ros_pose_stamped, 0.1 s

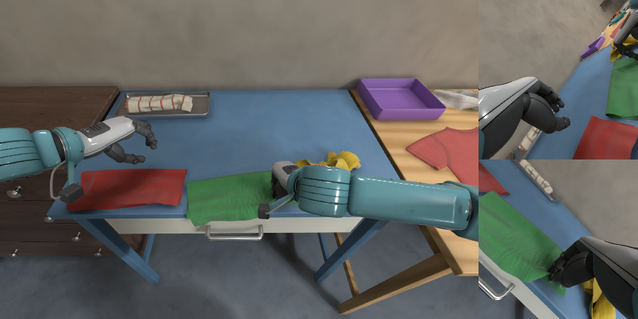R 479 -95 804, 5 1 -100, 99 11 5, 0, tips 14 36 125, 23 48 125, 4 48 126. L 529 211 906, 35 -24 -91, -74 52 -42, 22, tips 15 -28 125, 21 -65 125, 4 -66 125. Base. Head 0 49. Camera 184 0 1269, 66 0 -75, 0 -100 0
right_pose: {position: {x: 0.4793, y: -0.0945, z: 0.8041}, orientation: {x: 0.666, y: 0.745, z: 0.021, w: 0.016}}
right_gripper: {position: 0.0000}
right_thumb: {thumb_x: 0.0144, thumb_y: 0.0362, thumb_z: 0.1253}
right_index: {index_x: 0.0226, index_y: 0.0482, index_z: 0.1250}
right_middle: {middle_x: 0.0041, middle_y: 0.0485, middle_z: 0.1264}
left_pose: {position: {x: 0.5285, y: 0.2107, z: 0.9058}, orientation: {x: -0.451, y: 0.866, z: -0.192, w: 0.100}}
left_gripper: {position: 0.0221}
left_thumb: {thumb_x: 0.0150, thumb_y: -0.0284, thumb_z: 0.1245}
left_index: {index_x: 0.0212, index_y: -0.0651, index_z: 0.1250}
left_middle: {middle_x: 0.0043, middle_y: -0.0658, middle_z: 0.1253}
base: {forward: 0.0000, left: 0.0000, turn_left: 0.000}
head: {pan: 0.002, tilt: 0.850}

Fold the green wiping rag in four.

right_pose: {position: {x: 0.4791, y: -0.0943, z: 0.8047}, orientation: {x: 0.666, y: 0.746, z: 0.020, w: 0.016}}
right_gripper: {position: 0.0004}
right_thumb: {thumb_x: 0.0159, thumb_y: 0.0462, thumb_z: 0.1218}
right_index: {index_x: 0.0211, index_y: 0.0457, index_z: 0.1235}
right_middle: {middle_x: 0.0041, middle_y: 0.0490, middle_z: 0.1244}
left_pose: {position: {x: 0.5286, y: 0.2108, z: 0.9057}, orientation: {x: -0.452, y: 0.866, z: -0.191, w: 0.099}}
left_gripper: {position: 0.0220}
left_index: {index_x: 0.0212, index_y: -0.0655, index_z: 0.1251}
left_middle: {middle_x: 0.0042, middle_y: -0.0660, middle_z: 0.1249}
base: {forward: 0.0001, left: 0.0000, turn_left: 0.000}
head: {pan: 0.002, tilt: 0.847}
